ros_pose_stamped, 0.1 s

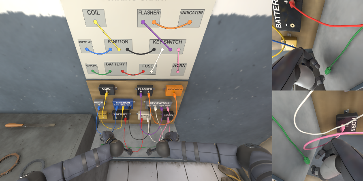R 475 -249 41, -2 -64 -77, 100 -3 0, 10, tips 15 29 124, 15 64 126, 6 43 74, -10 40 66, -22 39 60. L 484 203 40, 0 64 -77, -100 1 0, 9, tips 15 -29 124, 15 -64 125, 6 -43 74, -10 -40 66, -21 -39 60. Base. Head 0 39. Camera 136 -1 742, 78 -1 -62, -1 -100 0
right_pose: {position: {x: 0.4749, y: -0.2491, z: 0.0411}, orientation: {x: 0.675, y: 0.653, z: -0.247, w: 0.237}}
right_gripper: {position: 0.0097}
right_thumb: {thumb_x: 0.0153, thumb_y: 0.0291, thumb_z: 0.1241}
right_index: {index_x: 0.0151, index_y: 0.0642, index_z: 0.1258}
right_middle: {middle_x: 0.0065, middle_y: 0.0434, middle_z: 0.0739}
right_ring: {ring_x: -0.0103, ring_y: 0.0399, ring_z: 0.0663}
right_little: {little_x: -0.0218, little_y: 0.0386, little_z: 0.0599}
left_pose: {position: {x: 0.4840, y: 0.2032, z: 0.0399}, orientation: {x: -0.662, y: 0.668, z: 0.240, w: 0.242}}
left_gripper: {position: 0.0094}
left_thumb: {thumb_x: 0.0151, thumb_y: -0.0293, thumb_z: 0.1242}
left_index: {index_x: 0.0152, index_y: -0.0643, index_z: 0.1251}
left_middle: {middle_x: 0.0062, middle_y: -0.0432, middle_z: 0.0738}
left_ring: {ring_x: -0.0097, ring_y: -0.0398, ring_z: 0.0664}
left_little: {little_x: -0.0209, little_y: -0.0387, little_z: 0.0598}
base: {forward: 0.0000, left: 0.0000, turn_left: 0.000}
head: {pan: -0.008, tilt: 0.672}

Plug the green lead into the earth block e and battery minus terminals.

right_pose: {position: {x: 0.4750, y: -0.2501, z: 0.0230}, orientation: {x: 0.676, y: 0.652, z: -0.248, w: 0.237}}
right_gripper: {position: 0.0095}
right_thumb: {thumb_x: 0.0148, thumb_y: 0.0286, thumb_z: 0.1241}
right_index: {index_x: 0.0149, index_y: 0.0640, index_z: 0.1257}
right_middle: {middle_x: 0.0064, middle_y: 0.0435, middle_z: 0.0740}
right_ring: {ring_x: -0.0103, ring_y: 0.0399, ring_z: 0.0664}
right_little: {little_x: -0.0215, little_y: 0.0386, little_z: 0.0599}
left_pose: {position: {x: 0.4829, y: 0.2032, z: 0.0218}, orientation: {x: -0.667, y: 0.662, z: 0.242, w: 0.239}}
left_gripper: {position: 0.0090}
left_thumb: {thumb_x: 0.0150, thumb_y: -0.0293, thumb_z: 0.1242}
left_index: {index_x: 0.0158, index_y: -0.0639, index_z: 0.1248}
left_middle: {middle_x: 0.0062, middle_y: -0.0425, middle_z: 0.0734}
left_ring: {ring_x: -0.0097, ring_y: -0.0399, ring_z: 0.0663}
left_little: {little_x: -0.0207, little_y: -0.0386, little_z: 0.0599}
